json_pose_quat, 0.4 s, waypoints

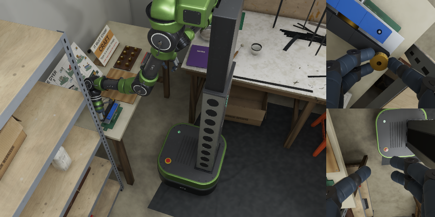R 195 -77 1051, 0 0 -100, -100 -1 0, 27, tips 0 -22 146, 12 21 147, -12 22 146. L 504 266 881, 0 0 -100, -55 83 0, 16, tips 0 17 145, 12 -16 147, -12 -16 146. Base. Camera -238 1089 2369, 23 -54 -81, -94 -34 -4
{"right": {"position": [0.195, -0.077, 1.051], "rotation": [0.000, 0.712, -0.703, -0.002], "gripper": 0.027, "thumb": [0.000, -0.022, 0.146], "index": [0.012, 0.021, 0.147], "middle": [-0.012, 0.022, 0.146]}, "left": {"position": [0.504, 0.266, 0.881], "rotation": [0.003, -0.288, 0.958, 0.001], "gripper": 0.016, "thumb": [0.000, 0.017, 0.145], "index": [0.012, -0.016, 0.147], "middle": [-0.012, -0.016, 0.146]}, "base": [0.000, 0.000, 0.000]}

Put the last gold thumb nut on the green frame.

{"right": {"thumb": [0.000, -0.022, 0.145]}, "left": {"position": [0.504, 0.266, 0.876], "rotation": [0.002, -0.248, 0.969, 0.001], "gripper": 0.001, "thumb": [0.000, 0.004, 0.140], "index": [0.012, -0.004, 0.142], "middle": [-0.012, -0.004, 0.141]}}
